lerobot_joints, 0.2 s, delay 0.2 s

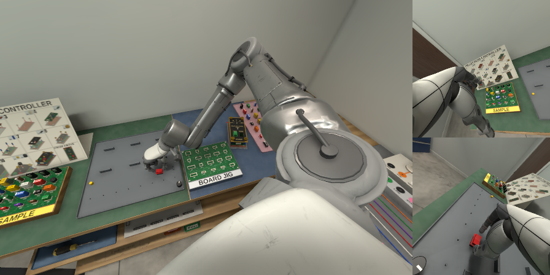R joints 80 56 -121 117 6 -17 77, 520 -101 40, 0 1 -100, 47 88 1, 19, tips 14 26 135, 16 75 136, 7 47 79, -11 44 71. L joints 51 74 -16 127 73 -99 54, 580 346 417, 0 0 -100, -100 0 0, 104, tips 9 10 133, 25 -112 135, 6 -113 135, -11 -113 131. Torso joints 828. Base. Head -39 48. Camera 117 -49 644, 51 -42 -75, -63 -77 0
{"right_j1.pos": 79.9, "right_j2.pos": 56.1, "right_j3.pos": -120.9, "right_j4.pos": 116.9, "right_j5.pos": 6.1, "right_j6.pos": -17.3, "right_j7.pos": 77.2, "right_grip.pos": 18, "right_thumb_x.pos": 14.5, "right_thumb_y.pos": 26.0, "right_thumb_z.pos": 134.7, "right_index_x.pos": 16.1, "right_index_y.pos": 75.4, "right_index_z.pos": 135.8, "right_middle_x.pos": 6.8, "right_middle_y.pos": 46.6, "right_middle_z.pos": 79.5, "right_ring_x.pos": -10.6, "right_ring_y.pos": 43.6, "right_ring_z.pos": 70.9, "left_j1.pos": 51.1, "left_j2.pos": 73.6, "left_j3.pos": -16.1, "left_j4.pos": 126.9, "left_j5.pos": 72.8, "left_j6.pos": -99.0, "left_j7.pos": 54.1, "left_grip.pos": 100, "left_thumb_x.pos": 8.8, "left_thumb_y.pos": 9.9, "left_thumb_z.pos": 133.1, "left_index_x.pos": 24.9, "left_index_y.pos": -112.5, "left_index_z.pos": 134.8, "left_middle_x.pos": 6.5, "left_middle_y.pos": -112.6, "left_middle_z.pos": 135.3, "left_ring_x.pos": -11.4, "left_ring_y.pos": -113.3, "left_ring_z.pos": 131.3, "t1.pos": 827.6, "forward.pos": 0.0, "left.pos": 0.0, "turn_left.pos": 0.0, "pan.pos": -39.3, "tilt.pos": 48.3}

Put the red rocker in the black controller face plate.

{"right_j1.pos": 78.5, "right_j2.pos": 55.6, "right_j3.pos": -120.3, "right_j4.pos": 116.0, "right_j5.pos": 5.5, "right_j6.pos": -17.4, "right_j7.pos": 77.0, "right_grip.pos": 18, "right_thumb_x.pos": 14.6, "right_thumb_y.pos": 26.5, "right_thumb_z.pos": 134.7, "right_index_x.pos": 15.9, "right_index_y.pos": 74.9, "right_index_z.pos": 135.8, "right_middle_x.pos": 6.7, "right_middle_y.pos": 46.8, "right_middle_z.pos": 79.8, "right_ring_x.pos": -10.6, "right_ring_y.pos": 43.4, "right_ring_z.pos": 70.7, "left_j1.pos": 51.1, "left_j2.pos": 73.6, "left_j3.pos": -16.1, "left_j4.pos": 126.9, "left_j5.pos": 72.8, "left_j6.pos": -99.0, "left_j7.pos": 54.1, "left_grip.pos": 100, "left_thumb_x.pos": 8.8, "left_thumb_y.pos": 9.9, "left_thumb_z.pos": 133.1, "left_index_x.pos": 24.9, "left_index_y.pos": -112.5, "left_index_z.pos": 134.8, "left_middle_x.pos": 6.5, "left_middle_y.pos": -112.6, "left_middle_z.pos": 135.3, "left_ring_x.pos": -11.4, "left_ring_y.pos": -113.3, "left_ring_z.pos": 131.3, "t1.pos": 827.6, "forward.pos": 0.0, "left.pos": 0.0, "turn_left.pos": 0.0, "pan.pos": -39.2, "tilt.pos": 48.3}
